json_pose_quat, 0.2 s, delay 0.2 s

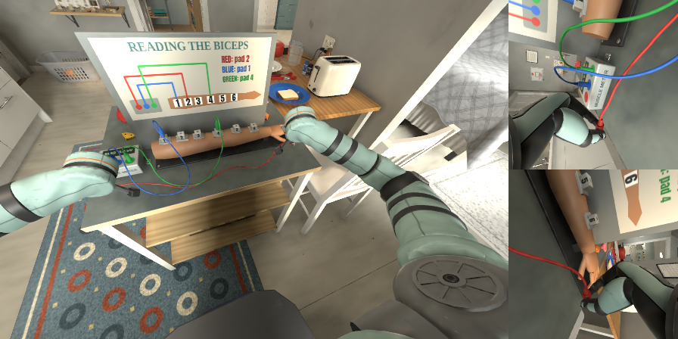R 575 -362 84, 1 -48 -88, 100 -3 3, 1, tips 12 30 105, 13 50 106, 6 37 55. L 573 249 57, 1 53 -85, -100 0 -1, 1, tips 12 -29 105, 13 -49 106, 6 -37 54. Base. Camera 193 -32 491, 57 -28 -77, -35 -93 8
{"right": {"position": [0.575, -0.362, 0.084], "rotation": [0.181, 0.698, 0.673, -0.166], "gripper": 0.001, "thumb": [0.012, 0.030, 0.105], "index": [0.013, 0.050, 0.106], "middle": [0.006, 0.037, 0.055]}, "left": {"position": [0.573, 0.249, 0.057], "rotation": [0.197, -0.683, 0.677, 0.189], "gripper": 0.001, "thumb": [0.012, -0.029, 0.105], "index": [0.013, -0.049, 0.106], "middle": [0.006, -0.037, 0.054]}, "base": [0.000, 0.000, 0.000]}

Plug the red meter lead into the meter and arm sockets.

{"right": {"position": [0.603, -0.264, 0.164], "rotation": [0.046, 0.734, 0.677, -0.018], "gripper": 0.000, "thumb": [0.014, 0.044, 0.100], "index": [0.016, 0.036, 0.102], "middle": [0.006, 0.037, 0.053]}, "left": {"position": [0.596, 0.254, 0.100], "rotation": [0.039, -0.707, 0.705, 0.034], "gripper": 0.000, "thumb": [0.014, -0.046, 0.098], "index": [0.016, -0.032, 0.099], "middle": [0.006, -0.038, 0.053]}}
